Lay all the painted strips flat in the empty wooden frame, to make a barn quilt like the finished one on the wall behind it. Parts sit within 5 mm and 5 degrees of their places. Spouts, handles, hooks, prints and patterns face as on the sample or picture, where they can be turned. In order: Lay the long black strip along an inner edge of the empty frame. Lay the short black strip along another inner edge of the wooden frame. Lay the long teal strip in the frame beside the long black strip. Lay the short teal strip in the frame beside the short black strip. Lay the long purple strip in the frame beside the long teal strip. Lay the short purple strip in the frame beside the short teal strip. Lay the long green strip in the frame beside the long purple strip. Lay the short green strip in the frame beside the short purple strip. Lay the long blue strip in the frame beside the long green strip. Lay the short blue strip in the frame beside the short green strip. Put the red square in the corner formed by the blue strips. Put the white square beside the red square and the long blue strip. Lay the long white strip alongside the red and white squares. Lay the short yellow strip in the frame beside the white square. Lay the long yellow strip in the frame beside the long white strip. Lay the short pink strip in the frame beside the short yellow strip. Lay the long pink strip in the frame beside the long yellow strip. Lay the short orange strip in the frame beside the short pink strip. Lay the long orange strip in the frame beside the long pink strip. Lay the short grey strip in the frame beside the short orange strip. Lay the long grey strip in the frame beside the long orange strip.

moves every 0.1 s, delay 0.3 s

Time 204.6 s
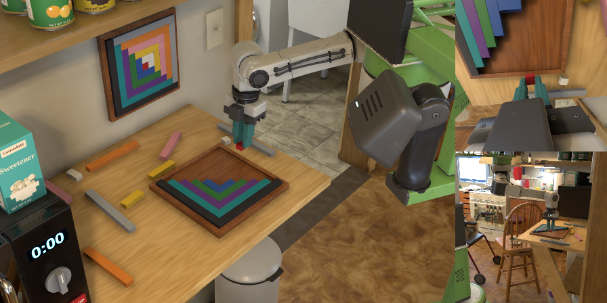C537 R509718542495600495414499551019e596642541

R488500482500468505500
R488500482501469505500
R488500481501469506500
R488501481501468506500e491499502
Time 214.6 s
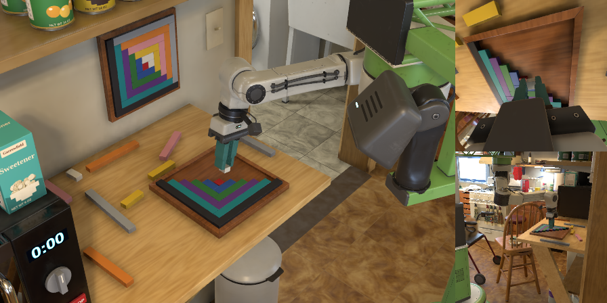C537 R499720523485598485568521570019e593659539

R500511497
R500507496
R499504495
R499502495
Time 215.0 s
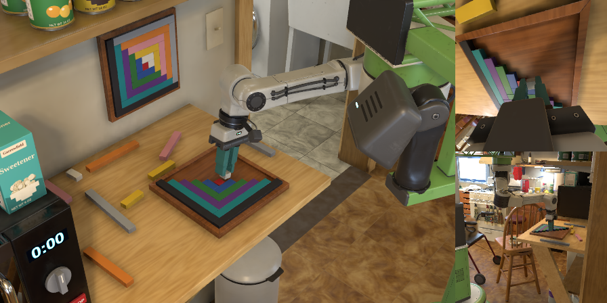C537 R499726522485598485568521570019e593662538

hold
R500501499
R501501501
hold
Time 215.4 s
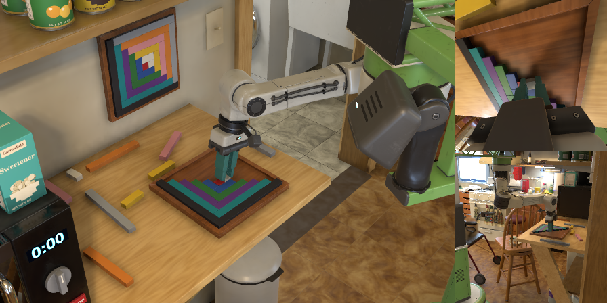C537 R499727520485598485568521570019e593663538

hold
hold
R500500500501500500511
hold
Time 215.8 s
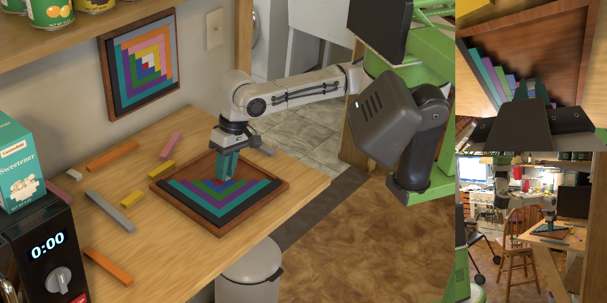C537 R499727520485598485568521570019e593663538

hold
hold
hold
R500500500
R500499500
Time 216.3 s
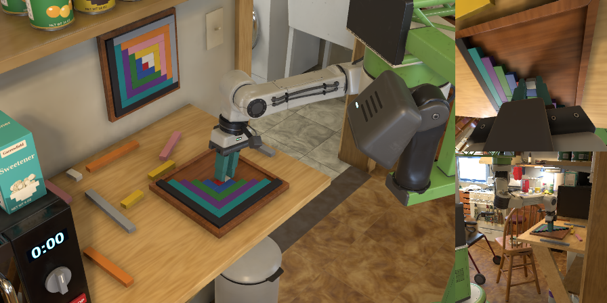C537 R499727520485598485568521571030e593663538

R499492500e498490503
R496483501e495488504
R485479501502499500500e485488506
R471481502504498501500e472489508
R456485503505498502500e458491508
